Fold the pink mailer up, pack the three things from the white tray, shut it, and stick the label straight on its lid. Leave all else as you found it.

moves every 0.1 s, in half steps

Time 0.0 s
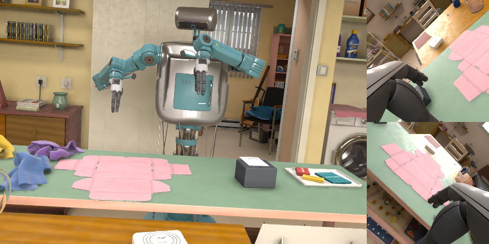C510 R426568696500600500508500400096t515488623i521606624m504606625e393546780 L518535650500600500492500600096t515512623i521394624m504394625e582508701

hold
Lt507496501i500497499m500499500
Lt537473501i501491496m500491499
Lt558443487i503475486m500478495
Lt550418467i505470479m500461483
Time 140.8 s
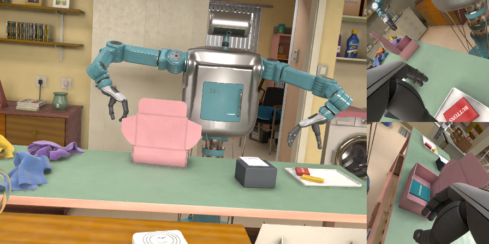C510 R434573659500600500591500459030t515525624i522569625m504570625e415504733 L629581628500600500598500480096t515508624i521397625m504396625e663525688

L500566502t500485501i500512501m500512500
L498576502t500494500i500511500m500512500
L498576504t500496500i500504500m500505500
L500564502i500499500m501500500
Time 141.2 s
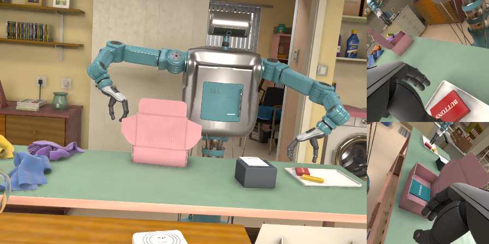C510 R434573659500600500591500459030t515525624i522569625m504570625e415504733 L629596628500600500598500480074t515497624i521408626m504408625e660531687

L500552502t500493500i500502500m500501500
L500542500t500499500i500502500m500502500
L500538500t500497500m500502500
L500534500t500503500i500501500m500502500
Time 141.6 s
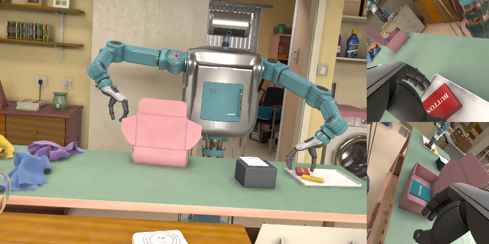C510 R434573659500600500591500459030t515525624i522569625m504570625e415504733 L629605628500600500598500480070t515494624i521410626m504409625e657536686

L500522500t500502500m500501500
hold
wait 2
Lt500495500i500504500m500505501
hold
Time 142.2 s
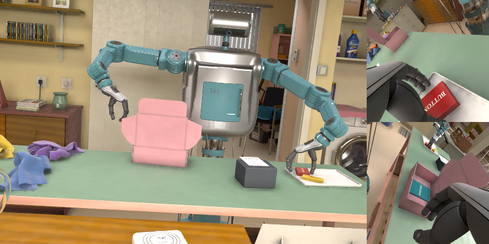C510 R434573659500600500591500459030t515525624i522569625m504570625e415504733 L629606628500600500598500480068t515495624i521411626m504412625e656537686

Lt500495500i500504500m500505500
Lt500495500i500504500m500505500
Lt500495500i500504500m500505500
Lt500495500i500505500m500505500
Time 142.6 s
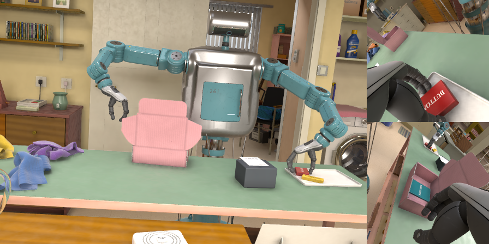C510 R434573659500600500591500459030t515525624i522569625m504570625e415504733 L629607628500600500598500480056t515489624i521416625m504419625e656537686

Lt500496500i500505500m500505500
Lt500496500i500505500m500505500
Lt500496500i500505500m500505500
Lt500501500i500505500m499500500
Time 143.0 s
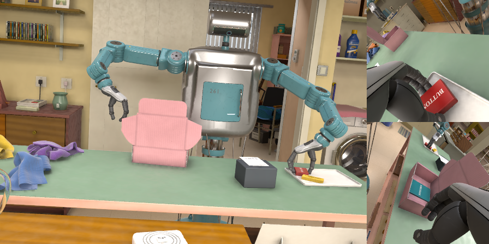C510 R434573659500600500591500459030t515525624i522569625m504570625e415504733 L629607628500600500598500480048t515486624i521422626m504424626e656537686

Li500505500
Lt500496500i500502500m500502500
Lt500488499i500504499m500505499
Lt501482497i500507498m501506498
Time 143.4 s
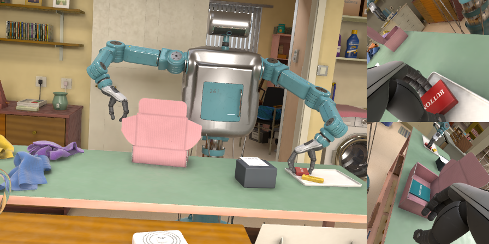C510 R434573659500600500591500459030t515525624i522569625m504570625e415504733 L629607628500600500598500480047t515486625i521424626m504424626e656537686

Lt501482497i500509498m500506498
Li500510498m500507498
Lm500508498
hold
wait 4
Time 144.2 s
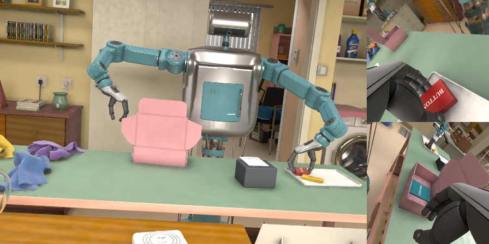C510 R434573659500600500591500459030t515525624i522569625m504570625e415504733 L629607628500600500598500480045t516484624i521424625m504424625e656537686

L500486500e508486500
L498460502
L492434506
L483416515500498500500
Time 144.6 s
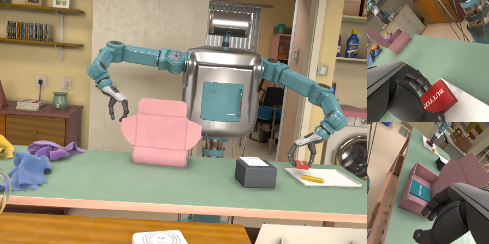C510 R434573659500600500591500459030t515525624i522569625m504570625e415504733 L628597629500600500598500480045t516484624i521424625m504424625e659533687

L469406521500496500500
L457404526500494500500
L437422527e521466513
L413450524502496502500e504478498
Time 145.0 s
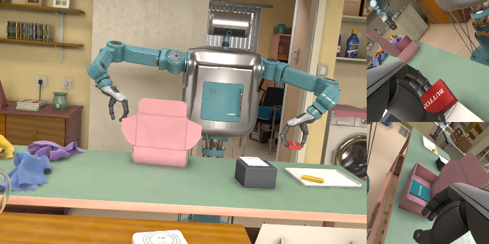C510 R434572659500600500591500459030t515525624i522569625m504570625e415504733 L617580634501600499599499484045t516484624i521424625m504424625e666526692

L395476522502494502500
L387490519500494502500
L387498519500494500500
L387500519
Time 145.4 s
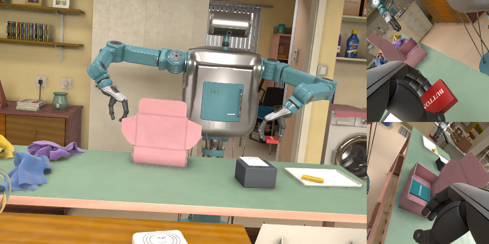C510 R434573659500600500591500459030t515525624i522569625m504570625e415504733 L594578638501600500599499488045t516484624i521424625m504424625e663526688

L387500519500496502500e457502464
L387498517500494502500e454498462
L387498519500494500500e446500460
L385500519500496500500e440502459
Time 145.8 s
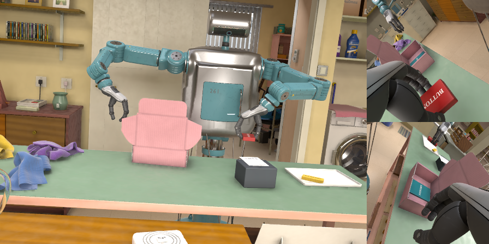C510 R434573659500600501591500459030t515525624i522569625m504570625e415504733 L570578642501600500600499491045t516484624i521424625m504424625e653526680

L385498517500496502500
L387500517500494502500
L387500515
L387502513
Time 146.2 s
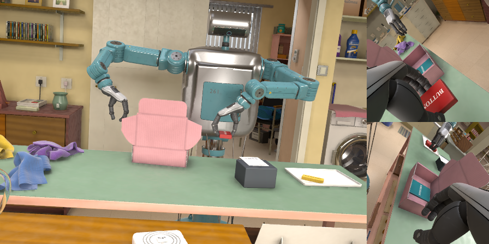C510 R434572659500600500591500459030t515525624i522569625m504570625e415504733 L546578646500600500600500494045t516484624i521424625m504424625e637527672

L388504507e405498474
L386508503e397498480
L386508499498502500500e391498485
L386512501
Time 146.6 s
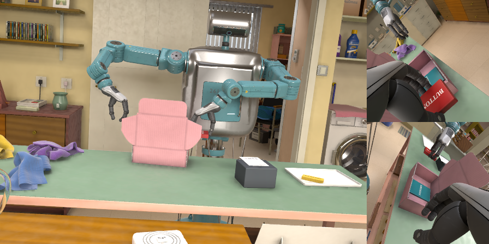C510 R434573659500600501591500459030t515525624i522569625m504570625e415504733 L523579646501600500600499493045t516484624i521424625m504424625e616527667

L396508500498502500500
L412506500500502502500
L442504500500502502500
L474504499
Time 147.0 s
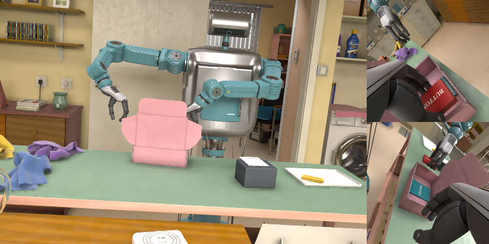C510 R434573659500600500591500459030t515525624i522569625m504570625e415504733 L507581646500600501600500492045t516484624i521424625m504424625e597528669

hold
hold
hold
B500498500
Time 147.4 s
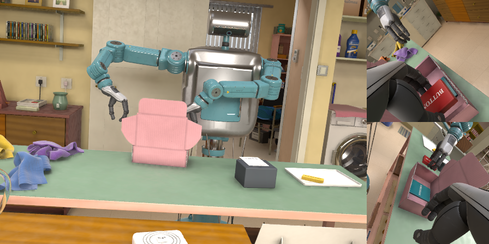C510 R434573659500600500591500459030t515525624i522569625m504570625e415504733 L507581646500600500600500492045t516484624i521424625m504424625e596528669

B500490500
B500476500
B500461501
B500452501
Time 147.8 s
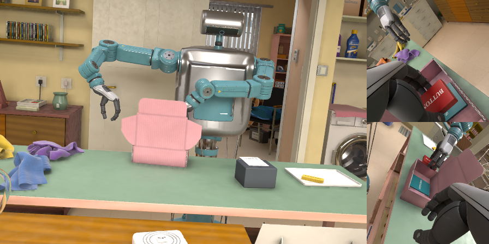C510 R422572658500600500591500459030t515525624i522569625m504570625e406504732 L495581646500600500600500492045t516484624i521424625m504424625e587528668

B500452500
B500461500
B500476501
hold
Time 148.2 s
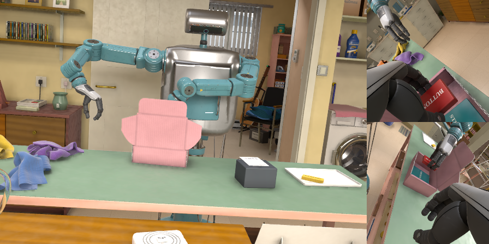C510 R407573657501600500591500459030t515525624i522569625m504570625e389504731 L479581645500600500600500492045t516484624i521424625m504424625e570528668

hold
hold
hold
hold
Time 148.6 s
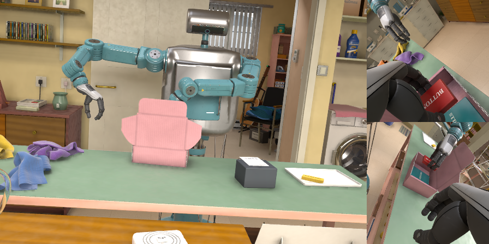C510 R408573657500600500591500459030t515525624i522569625m504570625e389504731 L481581645500600500600500492045t516484624i521424625m504424625e570528668

hold
hold
L496522490
L491548482
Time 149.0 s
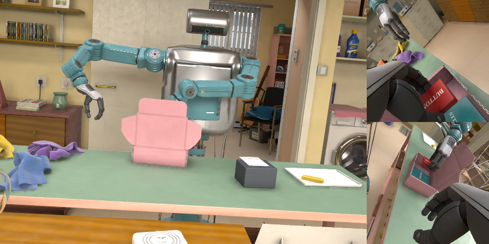C510 R408572658500600500591500459030t515525624i522569625m504570625e389504731 L480584644500600500600500492045t516484624i521424625m504424625e569529668

L493568484
L496574492
L500570498
L500562498
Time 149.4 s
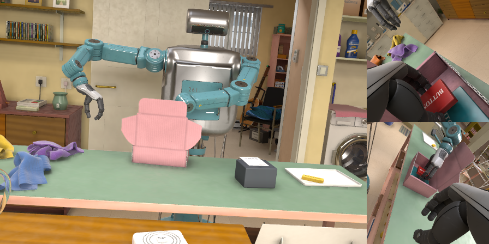C510 R408573657500600500591500459030t515525624i522569625m504570625e389504731 L480598642500600500600500492045t516484624i521424625m504424625e564537672

L500548498
L500534498
L500518498
hold
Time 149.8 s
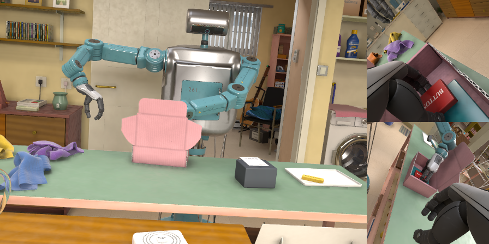C510 R408573657500600500591500459030t515525624i522569625m504570625e389504731 L480605642500600500600500492045t516484624i521424625m504425625e561541675

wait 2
Lt501492499i500505499m500504499
Lt500499500i500501500m500501500
Lt500501500i500499500m500499500
Lt500501500i500498500m500498500
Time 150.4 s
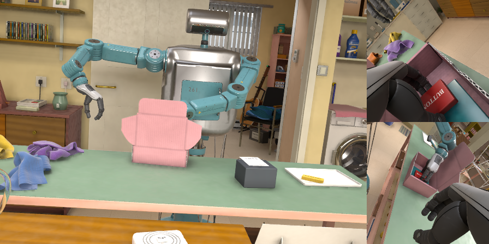C510 R408573657500600500591500459030t515525624i522569625m504570625e389504731 L480605641500600500600500492049t516487624i521423625m504423625e561541675

Lt500501500i500497500m500497500
Lt500502500i500497500m500497500
Lt500507500i500492500m500491500
Lt500506500
hold
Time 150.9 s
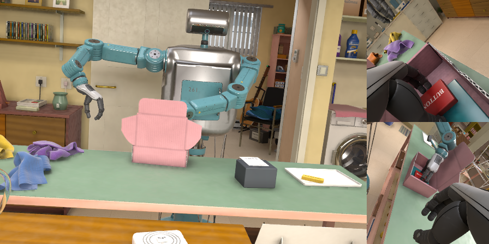C510 R408573657500600500591500459030t515525624i522569625m504570625e389504731 L480605641500600500600500492061t516492624i521416625m504415626e561541674

hold
hold
Lt499500500
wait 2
L498486500
L498460500
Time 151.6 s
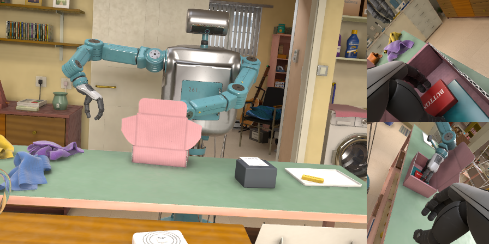C510 R408573657500600500591500459030t515525624i522569625m504570625e389504731 L479604641500600500600500493064t515493624i521414625m504414625e562540674

L504430500e527460475
L512408503
L534410506
L565428513
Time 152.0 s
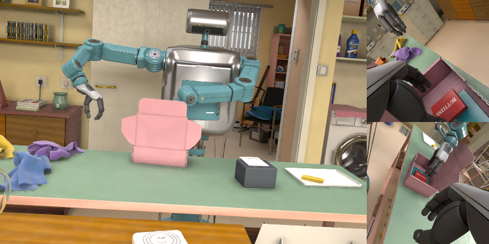C510 R408573657500600500591500459030t515525624i522569625m504570625e389504731 L482587642500600500600500493064t515493624i521414625m504413625e570532669

L593452516
L605464519e617480491
L607472515502498500500e614480501
L608478509502494500500
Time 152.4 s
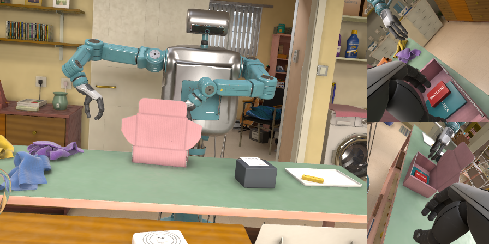C510 R408572657500600500591500459030t515525624i522569625m504570625e389504731 L503578645500600499600500493064t515493624i521414625m504413625e593527667

L610486497502486500500
L611494481500478498500
L609500471502472498500
L606502467502470500500e584490536
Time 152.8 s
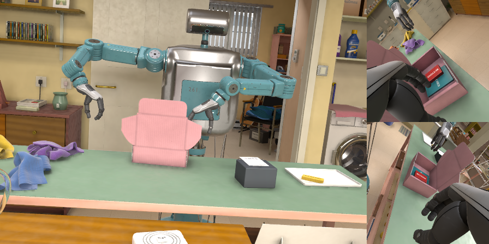C510 R408573657500600500591500459030t515525624i522569625m504570625e389504731 L525576642500600500600500508064t515493624i521414625m504413625e614526672

L606504467500470500500
L608502467500470500500
L608504467502468498500
L606502465500468498500
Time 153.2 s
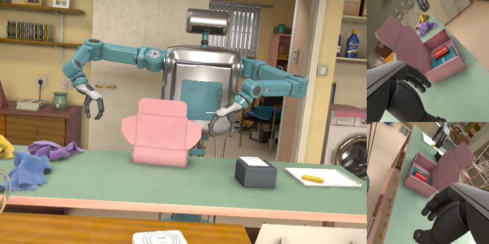C510 R408573657500600500591500459030t515525624i522569625m504570625e389504731 L548577636500600500596500530064t515493624i521414625m504413625e630525681

L606502465500470500500
L608502467500470500500e550488544
L608504467500470500500
L606502467500470500500
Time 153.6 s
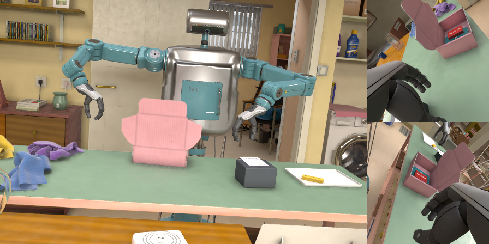C510 R408573657500600500591500459030t515525624i522569625m504570625e389504731 L570577629499600500587500550064t515493624i521414625m504413625e641523691

L608504467500468498500
L608502465500468498500
L608502465500470500500
L606502467500470500500
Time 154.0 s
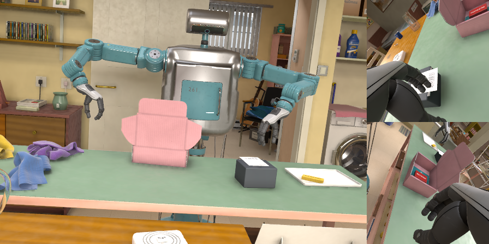C510 R408573657500600500591500459030t515525624i522569625m504570625e389504731 L592578622500600500573500568064t515493624i521414625m504413625e647522698

L606502467500470498500e515490521
L606502467500468498500e511490515
L608502465500468500500e508494510
L608502465498470500500e504498506
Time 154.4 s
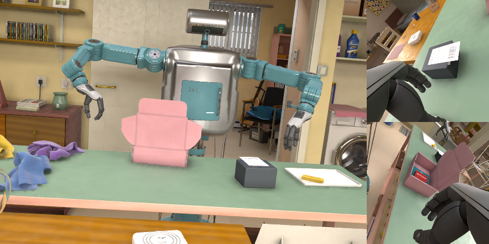C510 R408573657500600500591500459030t515525624i522569625m504570625e389504731 L615578615500600501556500583064t515493624i521414625m504413625e649521701

L600502469498472500500
L587502474500474498500
L561502481500482498500
L529502489
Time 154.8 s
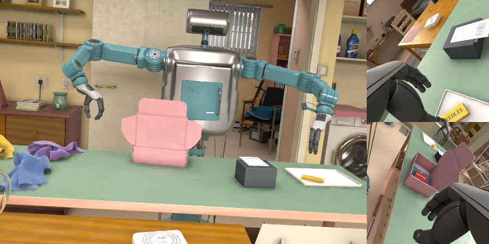C510 R408572657500600500591500459030t515525624i522569625m504570625e389504731 L633579609500600500541500591064t515493624i521414625m504413625e649521701

L506500498500498500500
L500500500
hold
hold
L500528496500504500500t500497500i500504500m500503500
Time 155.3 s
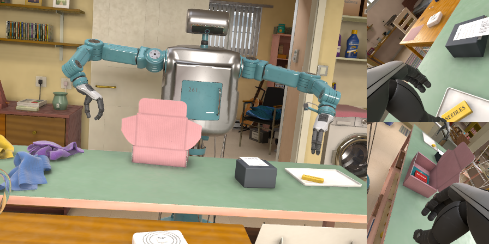C510 R408573657500600500591500459030t515525624i522569625m504570625e389504731 L634579609500600500540500592064t515493624i521414625m504413625e648521700

L502558492500508500500t500495500i500506500m500505500
L503582488500512500500t500495500m500505500
L503590488500512498500t500499500i500501500m500501500
L502582492t500495500i500503500m500502500
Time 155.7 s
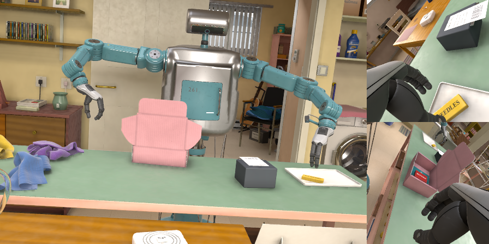C510 R408573657500600500591500459030t515525624i522569625m504570625e389504731 L634594607500600501547500588055t515489624i521420625m504418625e643529695

L500566496498504500500t500499500i500501500m500502500
L500552498t500497500i500503500
L500544500t500499500i500499500
L502526500
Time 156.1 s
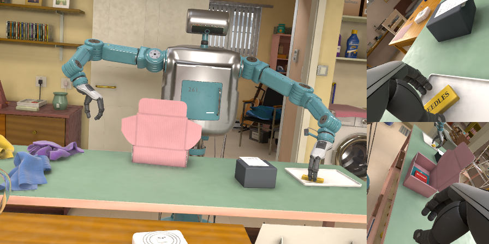C510 R408573657500600500591500459030t515525624i522569625m504570625e389504731 L634606606500600500548500588050t515486624i521421625m504420626e638536693

hold
hold
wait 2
Lt500498500i500502500m500503500
Lt500495500i500505500m500505500
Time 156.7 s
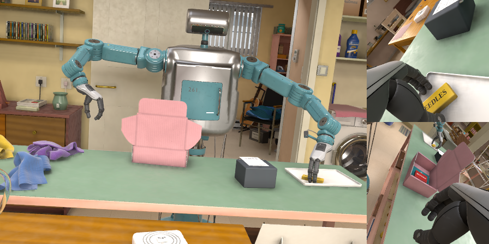C510 R408573657500600500591500459030t515525624i522569625m504570625e389504731 L634607606500600500548500588050t515485624i521420625m504420626e638536693

Lm500505500
Lt500496500i500505500m500505500
Lt500496500i500504500m500505500
Lt500496500i500504500m500505500
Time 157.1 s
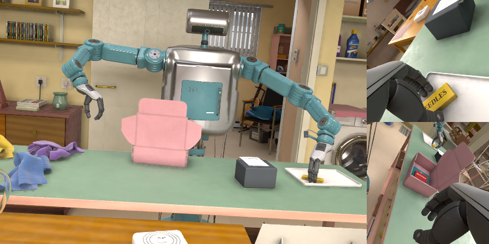C510 R408573657500600500591500459030t515525624i522569625m504570625e389504731 L634607606500600500548500588039t515480624i521426625m504427626e638536693

Lt500496500i500504500m500505500
Lt500496500i500504500m500505500
Lt500496500i500504500m500505500
Lt500496500i500504500m500506500
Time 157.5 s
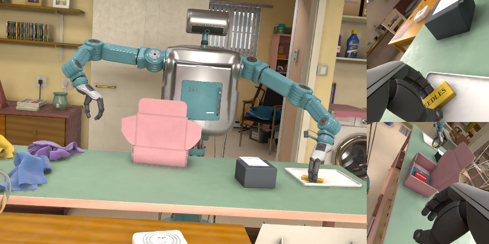C510 R408573657500600500591500459030t515525624i522569625m504570625e389504731 L634607606500600500548500588029t515476625i521431625m504433626e638536693

Lt499500500i500504500m500501500
Li500504500
Lt500496499i500501500m500503499
Lt501489498i500503499m500505499
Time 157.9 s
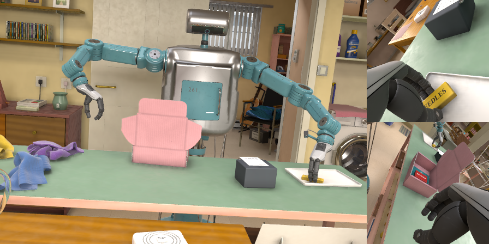C510 R408573657500600500591500459030t515525624i522569625m504570625e389504731 L634607606500600500548500588028t515477625i521434625m504434626e638536693

Lt502483496i500506498m500507498
Lt502482495i500509497
Lm501508497
Lt501484496
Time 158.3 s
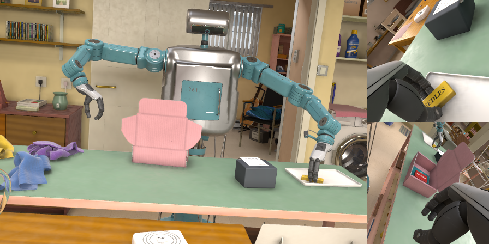C510 R408573657500600500591500459030t515525624i522569625m504570625e389504731 L634607606500600500548500588025t516474624i521434625m504435626e638536693

hold
hold
hold
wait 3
L500496500
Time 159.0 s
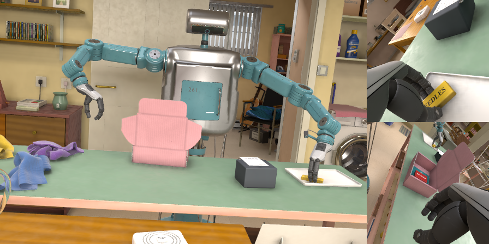C510 R408573657500600500591500459030t515525624i522569625m504570625e389504731 L634607606500600500548500588025t516474624i522434625m504435626e638536693

L498474502e514480503
L496448504500504500500
L489424514500512500500
L479412525502522500500
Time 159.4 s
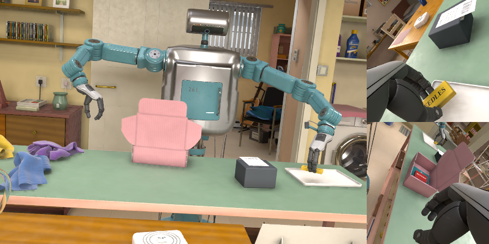C510 R408573657500600500591500459030t515525624i522569625m504570625e389504731 L633595608500600500553500585025t516474624i522434625m504435626e642531695

L468406533500530500500
L458408540500536500500
L440430549500538500500e525468525
L421456556502538500500e519478523
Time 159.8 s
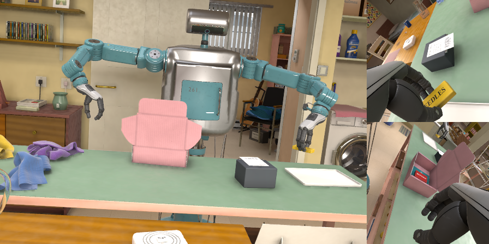C510 R408573658500600500591500459030t515525624i522569625m504570625e389504731 L622579617501600499573500569025t516474624i522434625m504435626e649523701

L409482560502538502500e513490519
L403494560502538502500
L401500562502536500500
L401500560500536500500
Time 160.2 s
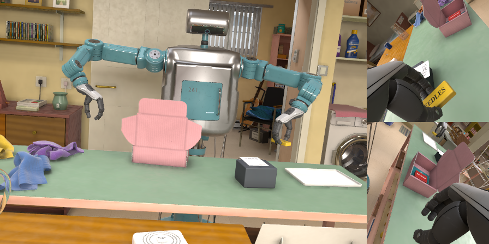C510 R408573657500600500591500459030t515525624i522569625m504570625e389504731 L602577630501600500588499548025t516474624i522434625m504435626e651522704

L401500560500536502500
L401500560502536502500
L401500560502534502500
L401500558500534500500e483502473
